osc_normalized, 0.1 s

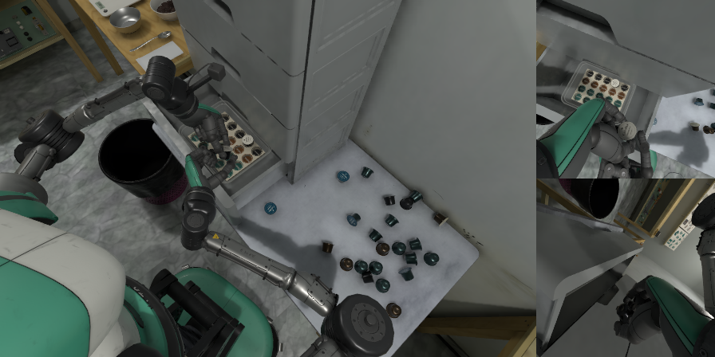R 448 105 238, 98 0 -20, -5 98 -22, 22, tips 15 21 124, 15 73 125, 7 43 74, -10 40 65, -21 39 58. L 456 108 247, -28 -63 -72, -69 -39 61, 13, tips 15 -28 123, 16 -67 125, 6 -45 64, -10 -41 57, -22 -40 52. Base. Camera 235 -205 850, 33 28 -90, 60 -80 -3

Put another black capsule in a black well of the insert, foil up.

[-0.025, 0.000, 0.004, 0.000, 0.000, 0.000, 0.54, 0.000, 0.000, 0.000, 0.000, 0.000, 0.000, 0.000, 0.000, 0.000, 0.000, 0.000, 0.000, -0.001, 0.000, 0.007, 0.004, 0.013, 0.012, 0.000, 0.000, 0.000, 1.00, 0.000, 0.000, 0.000, 0.000, 0.000, 0.000, 0.000, 0.000, 0.000, 0.000, 0.000, 0.000, 0.000, 0.000, 0.000, 0.000, 0.000, 0.000]
